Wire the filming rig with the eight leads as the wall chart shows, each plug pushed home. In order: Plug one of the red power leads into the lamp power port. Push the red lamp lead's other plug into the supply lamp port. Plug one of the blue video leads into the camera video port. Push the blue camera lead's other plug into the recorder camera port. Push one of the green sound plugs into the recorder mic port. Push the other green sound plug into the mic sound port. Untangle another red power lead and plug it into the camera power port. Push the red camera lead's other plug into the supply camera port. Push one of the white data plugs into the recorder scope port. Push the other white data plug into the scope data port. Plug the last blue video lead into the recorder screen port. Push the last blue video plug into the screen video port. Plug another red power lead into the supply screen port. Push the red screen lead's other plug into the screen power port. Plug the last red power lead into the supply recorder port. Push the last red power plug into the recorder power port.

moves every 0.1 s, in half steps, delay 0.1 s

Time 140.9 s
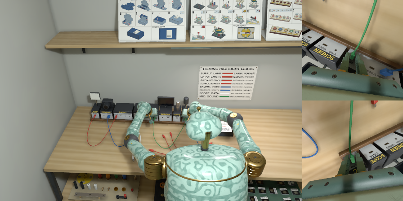C535 R545802626475584549407466510018e610743549 L489802633529583548404528510017e456769538

R501496497 L499492494
R503490494 L492478486503500501500
R505482488 L496460471504502500500
R510468481 L515444444505510502500
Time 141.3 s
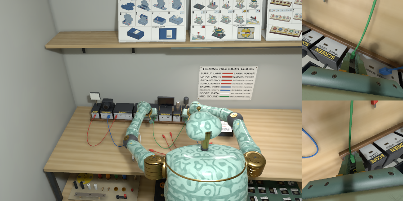C535 R545802626475584548407466510017e611743549 L489800632529582549404527510017e455769537

R511464478 L547446427507520505500
R509472484 L585472421510528506500
R506482490 L614500421513534507513
R503488494 L626512421514536506500
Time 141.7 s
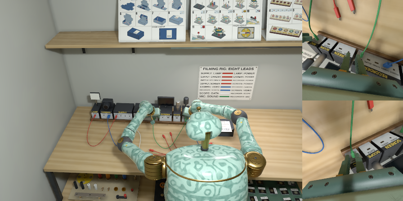C535 R547795622475584549407466510017e616738549 L498791619532580550406523523017e447769532

R503486494 L625512420516536505500
R504486491 L620508415516536505500
R507490492 L617508410515538503500
R510496493 L615504406515540503500
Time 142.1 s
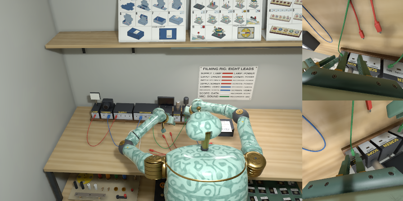C535 R548793621475584549407466510017e617736548 L524793602541576550414515549030e449775531

R512498493 L615500406515540503500
R516502496 L619494413515540503500
R519508497 L624494422514542504500
R521514498 L630500430512542505500
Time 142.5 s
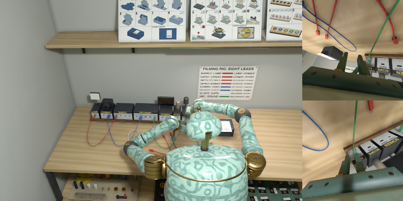C535 R550793620475584549407466510017e620735548 L548794584553572545431506572030e457779534

R524516498 L620516445511538503500
R525520500 L600540467507528501500
R521520500 L573556488504516500500
R516514500 L544550501
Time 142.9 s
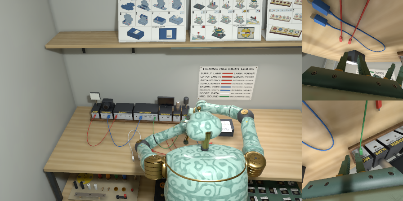C535 R555796620475584549407466510017e624737548 L573797572562571535453498588030e473783539

R509508500 L520532503
L504514503
hold
hold
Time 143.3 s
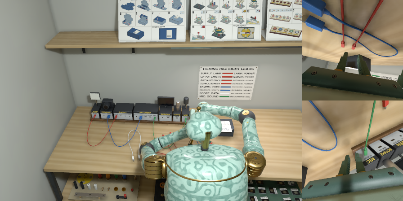C535 R558799620475584549407466510017e626738548 L579805573563570533455497589030e478788538

L500498500
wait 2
L502506499
L505514502
L509526504
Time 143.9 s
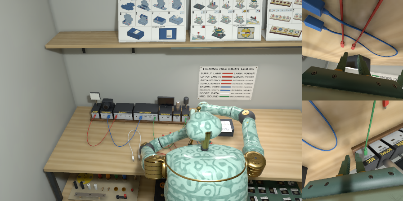C535 R558799620475584549407466510017e626738548 L580806573563570534455497589030e478788538

L514534506
L518534508
L518528508
L513518507
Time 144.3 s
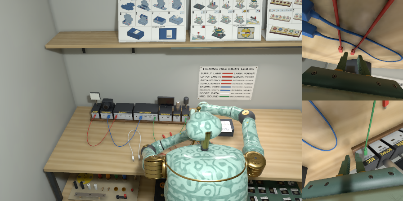C535 R558799620475584549407466510017e626738548 L582812574563570533455498589030e481791537

L506510503500500500500
L504502500
L502500499
hold
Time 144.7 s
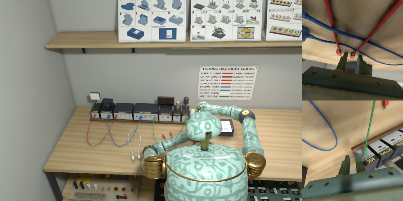C535 R557799620475584549407466510017e626738548 L584815575563570533455498589030e483792536

L500500500500500500470
hold
hold
hold
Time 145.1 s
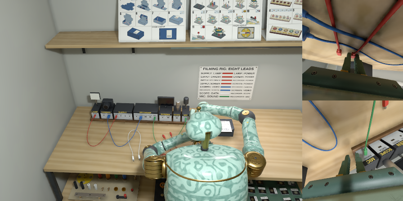C535 R557799620475584549407466510017e626738548 L584815575563570533455498589011e483792536

hold
hold
R498496496497504504533 L499482498
R494494494498510508500 L492460493498500501500
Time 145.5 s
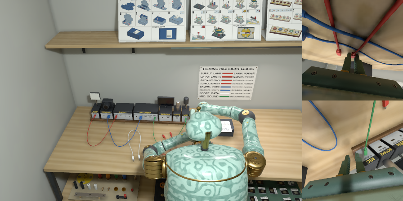C535 R558799620475584549407466510017e626738548 L584815576563570533455498589011e483792536

R486490491494518514500e496486497 L464432483495502498500
R483488489493526520500 L431416469491508496500
R480486488492528523500 L404416461487510493500
R483488489493524520500 L396428458485512492500
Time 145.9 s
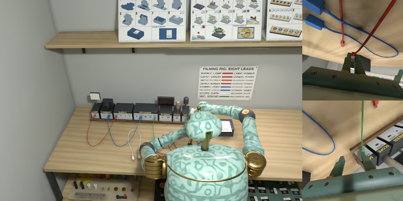C535 R555797619472583548413457523050e626736547 L577802572564570530457501590011e476786538

R486488491496520518500 L406416469487510489500
R486490491499516514500 L423394480491506487500e428450489
R490492494499514514500 L444374489493504488500e452440499
R490494494499512512500 L460366497495502487500
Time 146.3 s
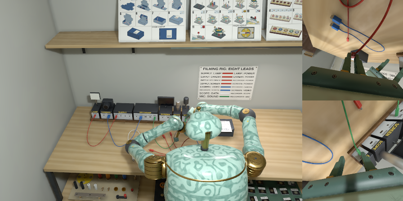C535 R552795617469581550424448538050e626735547 L558784566571567520462512592011e456777535

R493492495501512511500 L471362504499498485500
R493494495500510509500 L477360508501496486500
R494494497500508509500 L480362506501496486500
R494494497500508509500 L480362504500494484500
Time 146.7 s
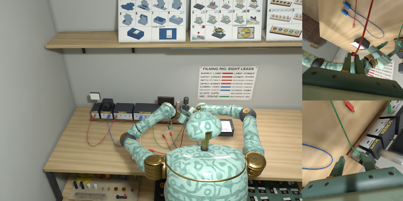C535 R550794616467579552432442544050e626734547 L550756567577560520463517591011e451762537

R494492497501508506500 L476360502502492483500
R494494497501506506500 L476360497502492483500
R495494496501506506500 L475360495502492483500e502438499
R496496497501506506500 L475362495502490483500
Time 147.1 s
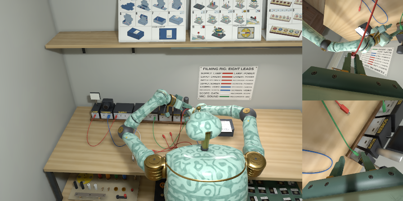C535 R549793616465577554437438548050e627733547 L546726567582551525460521590011e450747537

R496494497500506504500 L474364494504490482500
R495494496500506504500 L470360491503490480500
R495496496503506505500 L469362489503488480500
R496498497503504505500 L470362491503488480500
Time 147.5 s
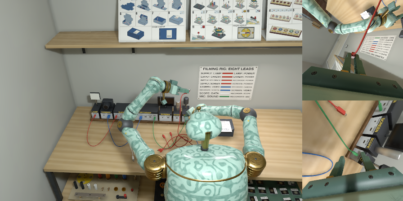C535 R548792615465575555442436551050e627733546 L540697567586539531457524587011e451733536

R496496497500504504500 L472362490504486482500
R496494497500504504500 L471364488504486482500
R495496496502504504500 L471376488505488484500
R498498496502504504500 L475396491505490484500
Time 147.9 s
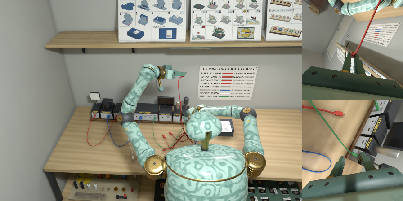C535 R547791615464574557446434552050e627733546 L533668565587527540453529583011e454717531

R499498498 L483424493504492486500
L490452494502494492500
L495476496
hold
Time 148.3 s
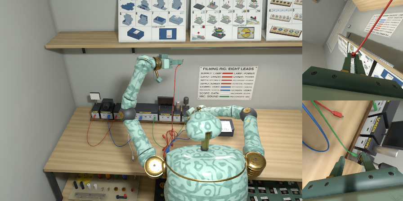C535 R547791615464573558448432552050e627733546 L529651563587519546451531581011e457708527

hold
hold
hold
hold
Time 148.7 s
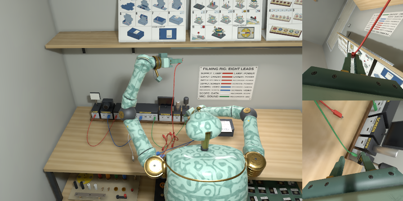C535 R547791615464573558448432552050e627733546 L529651563587518546450531581011e457707527

hold
hold
hold
hold
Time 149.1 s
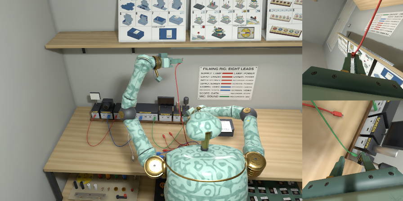C535 R547791615464573558448432552050e627733546 L529651563587518546450531581011e457707527

hold
hold
hold
hold
